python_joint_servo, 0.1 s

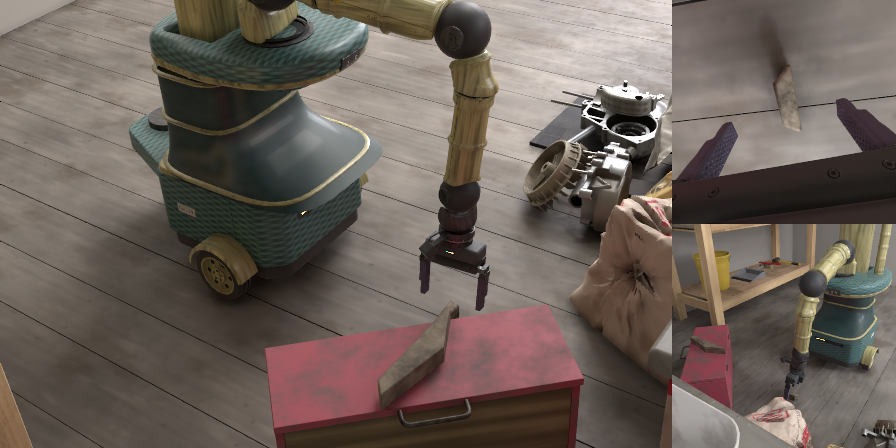R joints -8 91 -7 94 31 -6 62, 460 -26 74, 2 -18 -98, -100 -9 0, 110. Torso joints 240. Camera 1275 -1307 1330, -53 62 -58, 79 60 -8
arm.servo_j([-0.144, 1.591, -0.125, 1.648, 0.542, -0.103, 1.084])
arm.gripper.move(0.110)
torso.move(0.240)

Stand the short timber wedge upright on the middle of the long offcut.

arm.servo_j([-0.126, 1.651, -0.127, 1.585, 0.543, -0.099, 1.082])
